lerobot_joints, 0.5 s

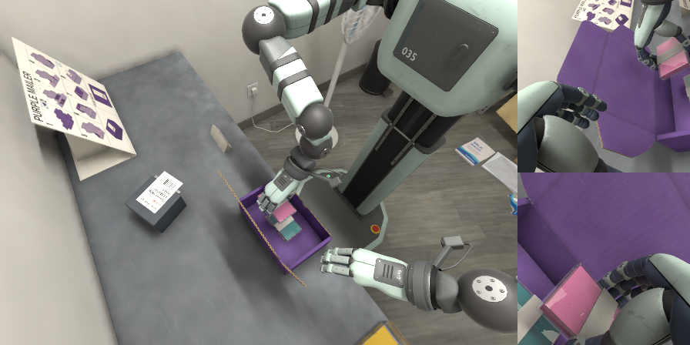R joints 82 10 74 100 68 50 -10, 470 10 902, 3 0 -100, 99 10 3, 53, tips 13 5 105, 18 71 106, 3 71 105, -11 71 102. L joints 138 51 6 117 -9 -10 -88, 464 220 1020, 12 -17 -98, -57 80 -20, 75, tips 12 5 104, 18 -83 105, 3 -83 105, -11 -83 102. Torso joints 831. Base. Camera 651 198 1510, -27 -43 -86, -85 53 0
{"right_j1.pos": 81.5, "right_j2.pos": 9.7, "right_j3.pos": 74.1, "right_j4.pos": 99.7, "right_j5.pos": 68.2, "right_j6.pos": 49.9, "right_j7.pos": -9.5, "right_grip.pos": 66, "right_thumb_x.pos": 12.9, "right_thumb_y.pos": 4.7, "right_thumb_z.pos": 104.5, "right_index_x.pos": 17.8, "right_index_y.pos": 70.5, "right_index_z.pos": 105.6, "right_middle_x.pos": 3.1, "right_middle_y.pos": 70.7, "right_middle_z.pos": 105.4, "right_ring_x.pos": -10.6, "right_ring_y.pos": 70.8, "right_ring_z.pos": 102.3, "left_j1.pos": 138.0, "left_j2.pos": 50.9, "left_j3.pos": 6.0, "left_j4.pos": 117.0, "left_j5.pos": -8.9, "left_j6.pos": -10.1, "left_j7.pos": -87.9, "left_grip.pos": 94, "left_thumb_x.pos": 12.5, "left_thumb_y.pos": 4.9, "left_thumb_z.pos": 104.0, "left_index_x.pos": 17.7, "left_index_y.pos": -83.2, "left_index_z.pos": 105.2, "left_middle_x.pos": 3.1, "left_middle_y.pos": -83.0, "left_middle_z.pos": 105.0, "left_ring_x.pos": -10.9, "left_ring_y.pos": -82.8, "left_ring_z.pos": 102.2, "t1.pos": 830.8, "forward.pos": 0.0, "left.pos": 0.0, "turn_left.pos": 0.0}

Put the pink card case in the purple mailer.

{"right_j1.pos": 78.0, "right_j2.pos": 2.9, "right_j3.pos": 74.3, "right_j4.pos": 94.3, "right_j5.pos": 69.8, "right_j6.pos": 52.1, "right_j7.pos": -7.4, "right_grip.pos": 48, "right_thumb_x.pos": 12.9, "right_thumb_y.pos": 20.5, "right_thumb_z.pos": 103.5, "right_index_x.pos": 17.7, "right_index_y.pos": 63.5, "right_index_z.pos": 104.9, "right_middle_x.pos": 3.1, "right_middle_y.pos": 66.4, "right_middle_z.pos": 104.9, "right_ring_x.pos": -10.4, "right_ring_y.pos": 69.2, "right_ring_z.pos": 102.2, "left_j1.pos": 138.0, "left_j2.pos": 50.8, "left_j3.pos": 6.2, "left_j4.pos": 117.1, "left_j5.pos": -8.8, "left_j6.pos": -10.0, "left_j7.pos": -87.8, "left_grip.pos": 93, "left_thumb_x.pos": 12.5, "left_thumb_y.pos": 4.9, "left_thumb_z.pos": 104.0, "left_index_x.pos": 17.7, "left_index_y.pos": -83.1, "left_index_z.pos": 105.2, "left_middle_x.pos": 3.2, "left_middle_y.pos": -83.0, "left_middle_z.pos": 104.9, "left_ring_x.pos": -10.8, "left_ring_y.pos": -82.2, "left_ring_z.pos": 102.1, "t1.pos": 830.6, "forward.pos": -0.1, "left.pos": 0.0, "turn_left.pos": 0.0}
